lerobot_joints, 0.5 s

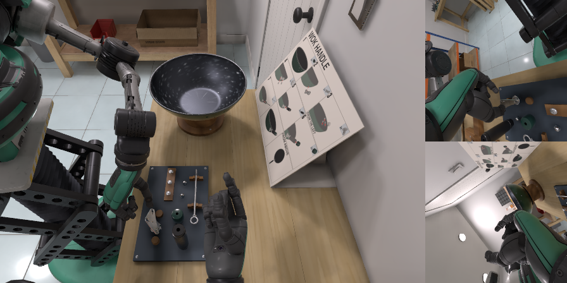R joints 16 36 3 74 145 -92 71, 458 -287 282, -12 58 81, 41 77 -49, 31, tips 15 15 124, 16 79 125, 6 44 74, -10 41 66, -21 39 59. L joints 57 -2 -75 91 73 -83 -85, 285 -203 102, 30 -26 -92, 93 31 22, 16, tips 15 -25 124, 15 -69 125, 6 -44 74, -10 -40 66, -22 -39 60. Torso joints 304. Base. Camera 407 -470 646, 12 61 -78, 98 -20 -1
{"right_j1.pos": 15.6, "right_j2.pos": 35.9, "right_j3.pos": 3.1, "right_j4.pos": 74.5, "right_j5.pos": 145.0, "right_j6.pos": -91.6, "right_j7.pos": 70.8, "right_grip.pos": 32, "right_thumb_x.pos": 15.2, "right_thumb_y.pos": 15.4, "right_thumb_z.pos": 124.4, "right_index_x.pos": 15.6, "right_index_y.pos": 78.6, "right_index_z.pos": 125.3, "right_middle_x.pos": 6.3, "right_middle_y.pos": 43.8, "right_middle_z.pos": 74.3, "right_ring_x.pos": -9.9, "right_ring_y.pos": 40.5, "right_ring_z.pos": 66.2, "right_little_x.pos": -21.5, "right_little_y.pos": 38.7, "right_little_z.pos": 59.3, "left_j1.pos": 56.7, "left_j2.pos": -2.0, "left_j3.pos": -74.6, "left_j4.pos": 91.4, "left_j5.pos": 73.1, "left_j6.pos": -82.8, "left_j7.pos": -85.5, "left_grip.pos": 17, "left_thumb_x.pos": 15.0, "left_thumb_y.pos": -25.1, "left_thumb_z.pos": 124.4, "left_index_x.pos": 15.0, "left_index_y.pos": -69.4, "left_index_z.pos": 125.4, "left_middle_x.pos": 6.3, "left_middle_y.pos": -43.6, "left_middle_z.pos": 74.3, "left_ring_x.pos": -9.9, "left_ring_y.pos": -40.3, "left_ring_z.pos": 66.2, "left_little_x.pos": -21.7, "left_little_y.pos": -39.0, "left_little_z.pos": 60.0, "t1.pos": 303.6, "forward.pos": 0.0, "left.pos": 0.0, "turn_left.pos": 0.0}

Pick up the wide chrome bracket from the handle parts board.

{"right_j1.pos": 15.7, "right_j2.pos": 35.9, "right_j3.pos": 3.0, "right_j4.pos": 74.4, "right_j5.pos": 144.9, "right_j6.pos": -91.6, "right_j7.pos": 70.8, "right_grip.pos": 32, "right_thumb_x.pos": 15.3, "right_thumb_y.pos": 15.5, "right_thumb_z.pos": 124.4, "right_index_x.pos": 15.6, "right_index_y.pos": 79.3, "right_index_z.pos": 125.2, "right_middle_x.pos": 5.5, "right_middle_y.pos": 43.8, "right_middle_z.pos": 74.4, "right_ring_x.pos": -10.0, "right_ring_y.pos": 40.8, "right_ring_z.pos": 66.4, "right_little_x.pos": -21.1, "right_little_y.pos": 39.1, "right_little_z.pos": 59.1, "left_j1.pos": 61.3, "left_j2.pos": -3.9, "left_j3.pos": -81.6, "left_j4.pos": 84.1, "left_j5.pos": 79.3, "left_j6.pos": -75.5, "left_j7.pos": -90.7, "left_grip.pos": 6, "left_thumb_x.pos": 15.5, "left_thumb_y.pos": -33.2, "left_thumb_z.pos": 122.9, "left_index_x.pos": 16.1, "left_index_y.pos": -61.9, "left_index_z.pos": 124.4, "left_middle_x.pos": 6.3, "left_middle_y.pos": -43.6, "left_middle_z.pos": 73.2, "left_ring_x.pos": -9.9, "left_ring_y.pos": -40.3, "left_ring_z.pos": 64.7, "left_little_x.pos": -20.6, "left_little_y.pos": -39.0, "left_little_z.pos": 58.5, "t1.pos": 303.8, "forward.pos": 0.1, "left.pos": 0.1, "turn_left.pos": 0.0}
